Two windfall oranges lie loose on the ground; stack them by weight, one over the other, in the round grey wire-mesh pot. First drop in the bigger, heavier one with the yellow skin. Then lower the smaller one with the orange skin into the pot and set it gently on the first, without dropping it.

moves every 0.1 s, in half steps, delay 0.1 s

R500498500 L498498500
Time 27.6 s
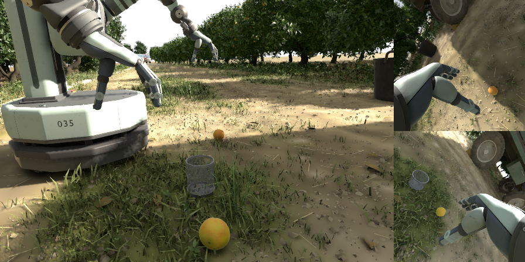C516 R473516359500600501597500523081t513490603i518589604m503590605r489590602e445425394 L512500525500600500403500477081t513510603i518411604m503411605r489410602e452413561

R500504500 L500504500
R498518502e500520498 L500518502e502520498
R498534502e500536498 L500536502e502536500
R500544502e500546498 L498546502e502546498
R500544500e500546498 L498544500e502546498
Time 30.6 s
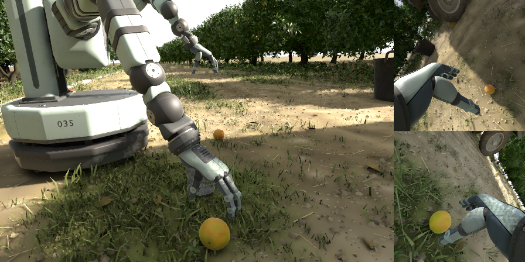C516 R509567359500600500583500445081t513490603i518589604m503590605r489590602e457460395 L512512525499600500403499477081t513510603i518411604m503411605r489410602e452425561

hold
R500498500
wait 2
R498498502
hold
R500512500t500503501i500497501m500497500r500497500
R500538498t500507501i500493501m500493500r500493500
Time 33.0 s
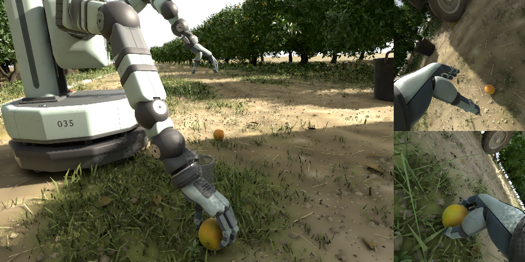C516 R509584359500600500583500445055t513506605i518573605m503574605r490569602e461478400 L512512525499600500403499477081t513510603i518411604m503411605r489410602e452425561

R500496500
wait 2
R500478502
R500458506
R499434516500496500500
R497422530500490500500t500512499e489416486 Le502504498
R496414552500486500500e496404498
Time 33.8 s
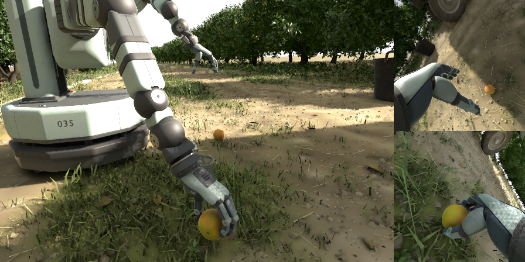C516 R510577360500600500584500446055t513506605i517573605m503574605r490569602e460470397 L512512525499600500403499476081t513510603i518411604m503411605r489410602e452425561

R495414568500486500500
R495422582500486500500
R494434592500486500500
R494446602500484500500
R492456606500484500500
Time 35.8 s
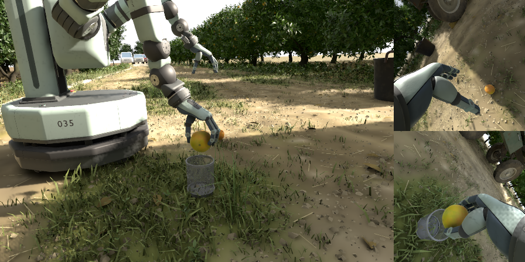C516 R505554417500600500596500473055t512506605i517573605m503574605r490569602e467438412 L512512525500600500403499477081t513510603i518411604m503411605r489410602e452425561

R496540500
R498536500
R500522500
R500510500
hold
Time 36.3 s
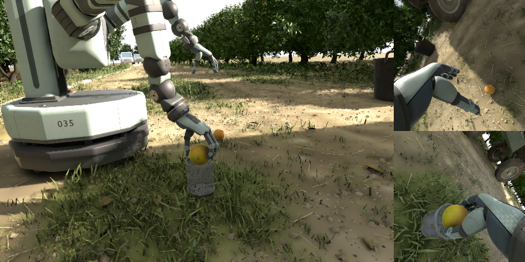C516 R504563416500600500596500473055t512506605i517573605m503574605r489569602e470446411 L512512525499600500403499477081t513510603i518411604m503411605r489410602e452425561

hold
Rt501512499r500498500
Rt501509500i500495500m501497500r500499500 L498498504
R500494500t500503500i500498500m500499500 L487496521
R500492500t500499500i500501500m500501500r500501500 L476494543
R500486502 L467492565
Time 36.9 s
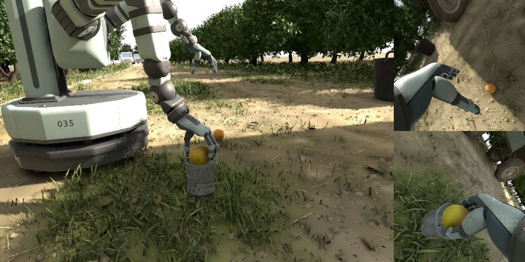C516 R504564416500600500596500473056t512505605i518573605m503574605r489569602e470447411 L510512528500600500403500477081t513510603i518411604m503411605r489410602e451425563

R498482500t500499500i500501500m500501500r500502500 L463492577
R498470500i500501500m500501500r500502500 L459490582
R500462504t500497500i500503500m500503500r500504500 L457490582
R505458522t500494500i500507500m500507500r500510500 L457490582
R510460544t500491500i500509500m500510500r500513500 L459490582
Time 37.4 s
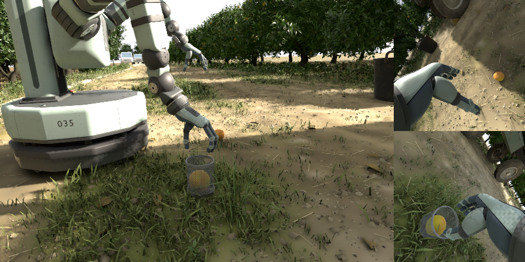C516 R504557417500600500596500473062t512503605i518576605m503577605r489572602e469442411 L500510548500600500403500477081t513510603i518411604m503411605r489410602e444420581

R515468575498494498500t500492500i500508500r500511500 L463492575e455500574
R518476597498486500500r500507500 L467492565
R520486607500480500500 L474494551
R521490609500478500500 L480494539
R521496609500476500500 L489496522
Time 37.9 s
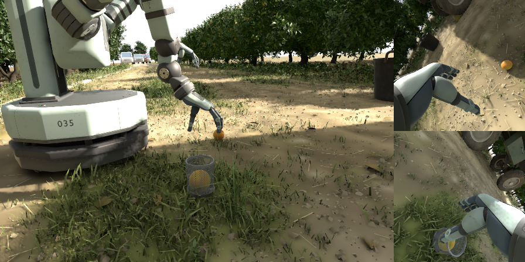C516 R508551440500600500599499483080t512493604i518586605m503586605r489586603e474435424 L491508565500600500403499477081t513510603i518411604m503411605r489410602e432419598

R523496611500476500500e527506569
R523500611500476500500
R521502609500478500500
R521504609500476500500
R523506609500476500500
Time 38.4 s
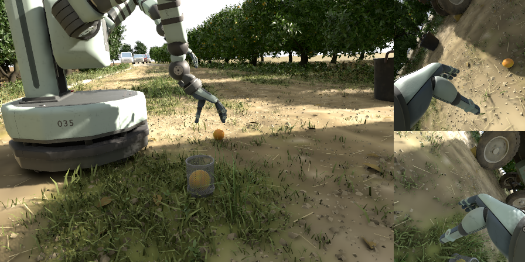C516 R514551469500600499600500505080t512493604i518586605m503586605r489586603e481437443 L491508567499600500403499477081t513510603i518411604m503411605r489410602e430419600

R523508609500476500500
R521508609502476500500
R522510607502478500500
R522514607500478500500
R521516609500476498500
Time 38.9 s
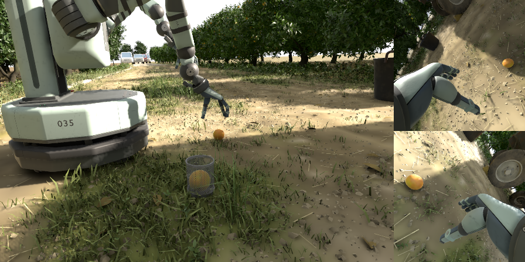C516 R519554497500600500597500526080t512493604i518586605m503586605r489586603e483441462 L491508566499600500403499477081t513510603i518411604m503411605r489410602e430419600

R522518607500476498500
R522524605500476500500
R520530605500478500500
R516532591502480500500
R513534573502484500500
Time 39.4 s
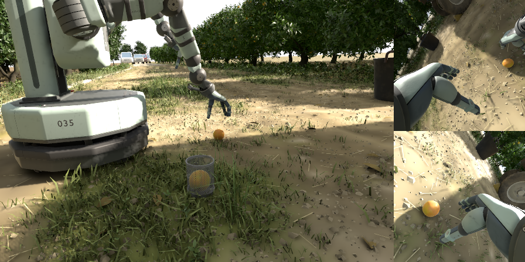C516 R525561525500600499589501545080t512493604i518586605m503586605r489586603e482452479 L491508567499600500403499477081t513510603i518411604m503411605r489410602e430419600

R512532547500490498500
R507528526500496498500
R503518512
R500510504
R500502500
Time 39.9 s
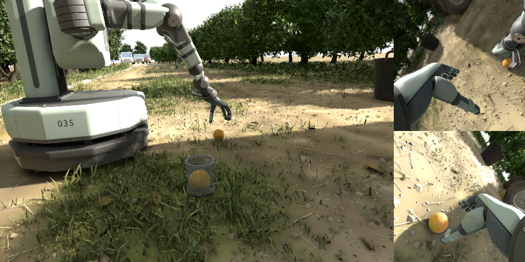C516 R526568534500600499586500551080t512493604i518586605m503586605r489586603e481464486 L491508567499600500403499477081t513510603i518411604m503411605r489410602e430419600

hold
R500500500
hold
hold
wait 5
R496524498t500503500i500498500m500497500r500498499
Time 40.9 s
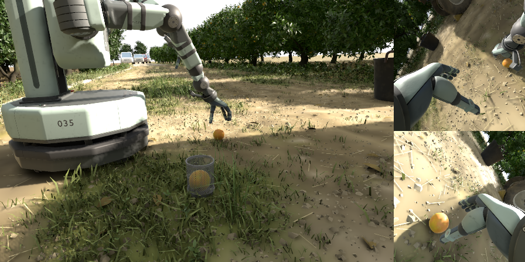C516 R527568534500600499586500551080t512493604i518586605m503586605r489586603e480464486 L491508567499600500403499477081t513510603i518411604m503411605r489410602e430419600

R492550498t500507500i500495500m500494500r500494499
R492562500t500510500i500492500m500490500r500491500 L500498500
R496554500502500500500t500511500i500491500m500489500r500490500
R498542500t500511500i500490500m500489500r500489500
R498530500t500511500i500489500m500489500r500489500 L498498498
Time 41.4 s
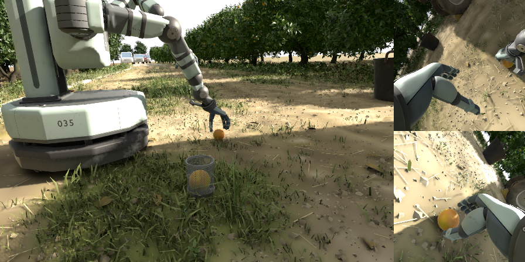C516 R526580534500600500586500551062t512503605i518578606m503577605r489577602e479475487 L491508567499600500403499477081t513510603i518411604m503411605r489410602e429419600

Rt500504500i500490500m500493500r500493500
R498504500t500499500i500501500m500499500r500496500
Rt500505500i500501500
Rt501511499i500500499m500499499
Rt501513498i500495499m500497499
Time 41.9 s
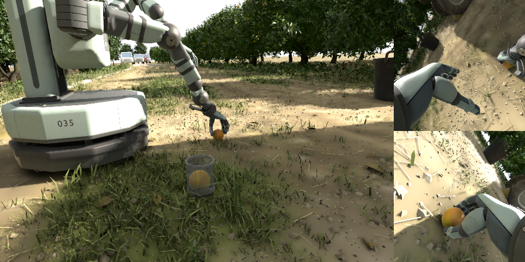C516 R525584534500600500586500551050t512508605i518571606m503570606r489567602e478479487 L491508566499600500403499477081t513510603i518411604m503411605r489410602e429419600

Rt501511499
Rt500511499i500492500m501493499r500497500
hold
hold
R500482498
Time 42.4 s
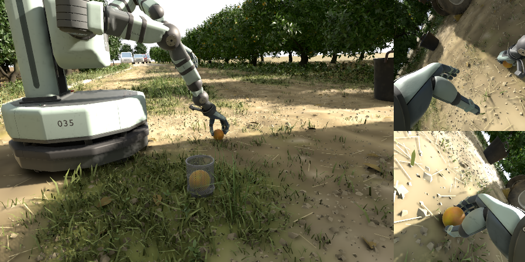C516 R525584534500600500586500551047t513511604i518570605m503570605r489565602e478479487 L491508566499600500403499477081t513510603i518411604m503411605r489410602e429419600

R500462492
R497440478500504498500
R492430460500508498500
R489428437500514496500e518416459
R483432419500520496500e516420447
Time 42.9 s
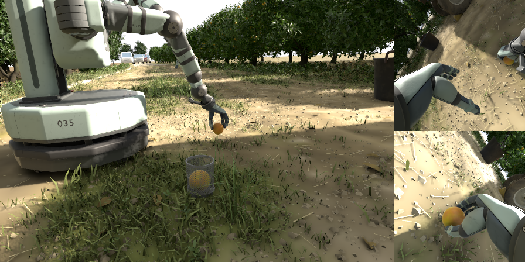C516 R525573530501600500588499548046t513510605i518569605m504570605r489564602e481467484 L491508566499600500403499477081t513510603i518411604m503411605r489410602e429419600

R480442407502522496500
R480450399502522494500
R478464397500522494500
R478466395500522496500
R476472395500522496500
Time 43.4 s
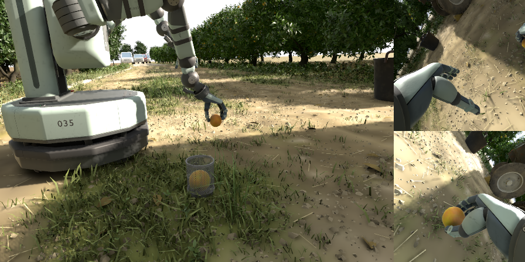C516 R520559506506600501595494531046t513510605i518569605m504570605r489564602e484449469 L491508566499600500403499477081t513510603i518411604m503411605r489410602e430419600

R476476393500522494500
R476482393500520494500
R479484391500520494500
R479488391500522494500
R477490391500522496500
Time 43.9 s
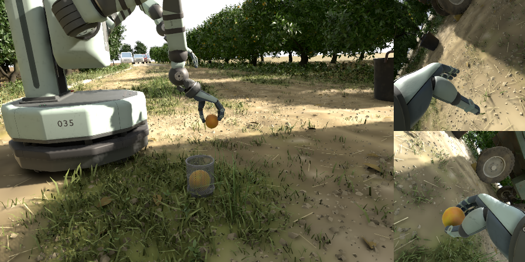C516 R515553478511599500599489512046t513510605i518569605m504570605r489564602e484441453 L491508566499600500403499477081t513510603i518411604m503411605r489410602e430419600

R477492389500522496500
R479494391500522494500e485498427
R477498391500522494500e483504429
R477502391500522494500e483506435
R479506391500522494500e482512441
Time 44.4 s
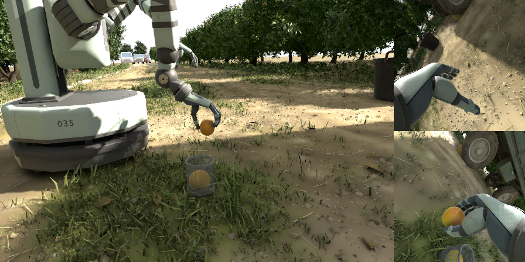C516 R509552449516599498598484492046t513510605i518569605m504570605r489564602e480440435 L491508566499600500403499477081t513510603i518411604m503411605r489410602e430419600

R478508393500520494500
R480510403500518494500
R483510419500514496500t501512499
R488510441500508498500
R492506460500504498500
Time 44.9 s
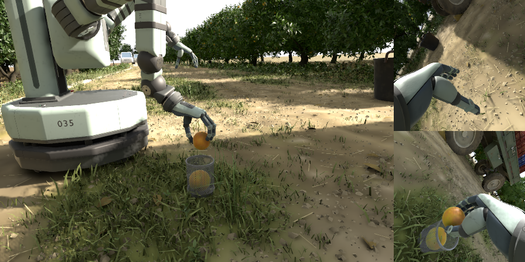C516 R504555423519598495595480475046t513510605i518569605m504570605r489564602e477444423 L491508566499600500403499477081t513510603i518411604m503411605r489410602e430419600

R495504478
R497502488
hold
hold
R500498500
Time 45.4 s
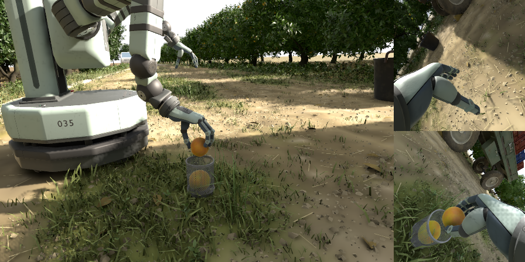C516 R503556416520598495594479474046t513510605i518569605m504570605r489564602e476447421 L491508566499600500403499477081t513510603i518411604m503411605r489410602e430419600

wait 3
R500500500
R500504500
R500508500
R502510500
R502510498
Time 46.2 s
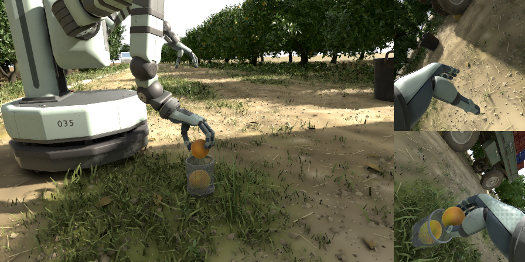C516 R503558416520598495594479474046t513510605i518569605m504570605r489564602e477448421 L491508566499600500403499477081t513510603i518411604m503411605r489410602e430419600

R500510500
R500508500
R500508500
R500508498
R500510500
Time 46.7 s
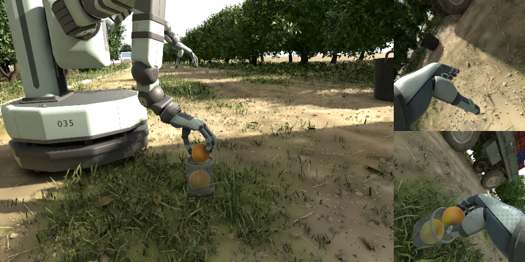C516 R504561416520598495594479474046t513510605i518569605m504570605r489564602e477451420 L491508566499600500403499477081t513510603i518411604m503411605r489410602e430419600

R500510500
R498510500
R500508500
R500508500
R500510500
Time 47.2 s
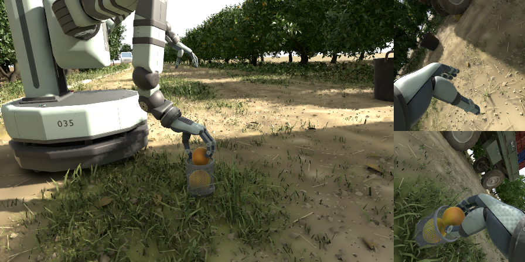C516 R504564416520598495594479474046t513510605i518569605m504570605r489564602e478454420 L491508566499600500403499477081t513510603i518411604m503411605r489410602e430419600

R498510500
R498508500
R500506500
R500504500
R500504500
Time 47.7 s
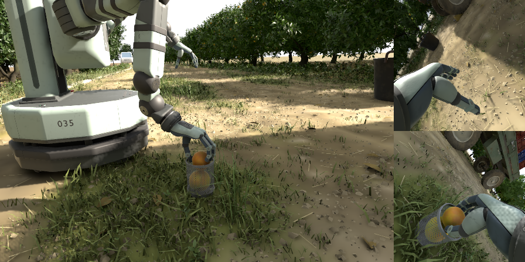C516 R504567416520598495594479473046t513510605i518569605m504570605r489564602e478457420 L491508566499600500403499477081t513510603i518411604m503411605r489410602e430419600

R500504500
R498506502
R498498500
hold
hold
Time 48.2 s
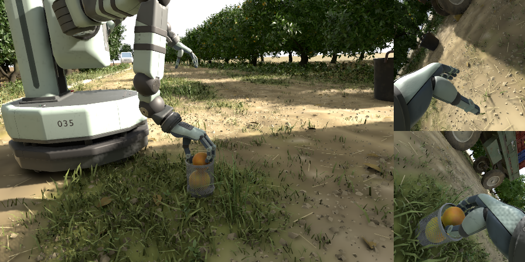C516 R504567416520598495594479473046t513511605i518569605m504570605r489564602e478458420 L491508566499600500403499477081t513510603i518411604m503411605r489410602e430419600

hold
hold
hold
R498496500t500509499i499495500m500496500
R498492500t500503500i500498500m500498500
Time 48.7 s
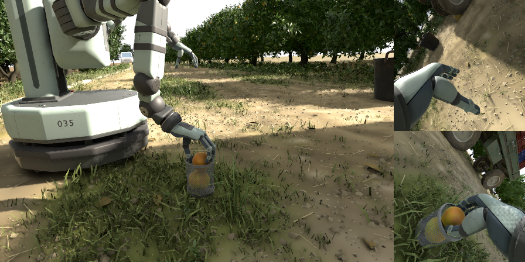C516 R504567416520598495594479473046t513511605i518569605m504570605r489564602e478458420 L491508566499600500403499477081t513510603i518411604m503411605r489410602e430419600

R500488502t500499500i500501500m500501500
R500482502r500501500
R500470500i500501500m500501500r500502500
R500458500t500499500i500501500m500501500
R500444500t500497500i500502500m500502500r500507500
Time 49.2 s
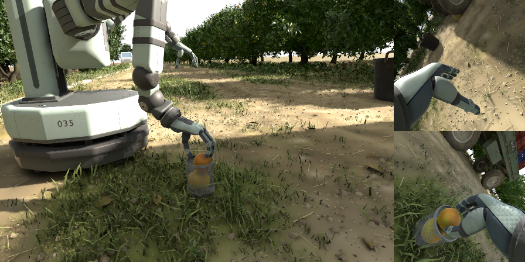C516 R504563416520598495594479474049t513509605i518571606m504571605r489565602e478454420 L491508566499600500403499477081t513510603i518411604m503411605r489410602e430419600

R500434500m500501500r500507500
R500420500
R500410500
R500408500
R498416500
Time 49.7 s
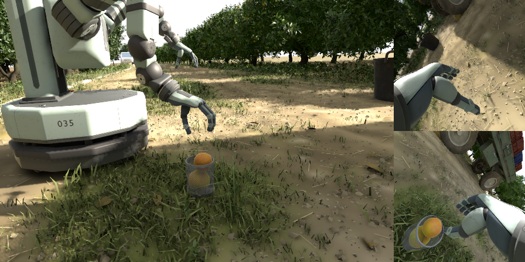C516 R504543416520598495594479474053t513507605i518572606m504572605r489572602e473435423 L491508566499600500403499477081t513510603i518411604m503411605r489410602e430419600

R498430500i499500500
R500446500
R500468500
hold
hold
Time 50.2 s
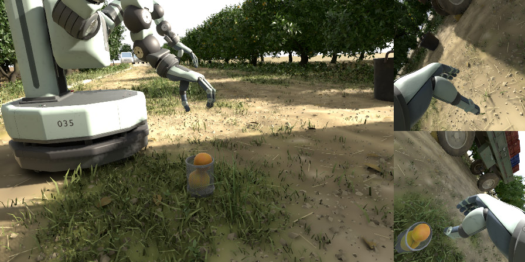C516 R504529416520598494594479474053t513507605i517572606m504572605r489572602e466420429 L491508566499600500403499477081t513510603i518411604m503411605r489410602e430419600

hold
hold
hold
hold
hold
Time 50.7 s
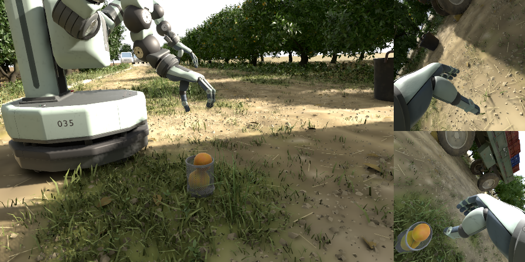C516 R504529416520598494594479474053t513506605i517572606m504572605r489572602e466420429 L491508566499600500403499477081t513510603i518411604m503411605r489410602e430419600

hold
hold
hold
hold
hold
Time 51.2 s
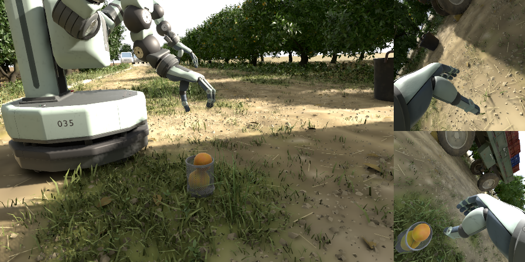C516 R504529416520598494594479474053t513506605i517572606m504572605r489572602e466420429 L491508566499600500403499477081t513510603i518411604m503411605r489410602e430419600

done
